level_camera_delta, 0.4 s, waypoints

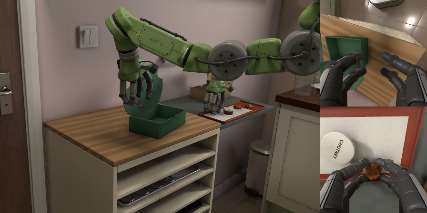R 273 456 1487, -3 100 2, -68 0 -73, 11, tips 18 -16 147, 18 11 148, -18 19 146, -18 -20 147. L -53 287 1020, 19 93 33, -48 38 -79, 29, tips 18 23 147, 18 -23 146, -18 -22 146, -18 23 146. Base. Camera 1327, 1 29 96, 100 -5 0

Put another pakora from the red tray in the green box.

R500495501500500500489t500512495i500484492m500487495r500515494 L500500501500500500501t500500500i500500500m500500500r500500500 B500500500
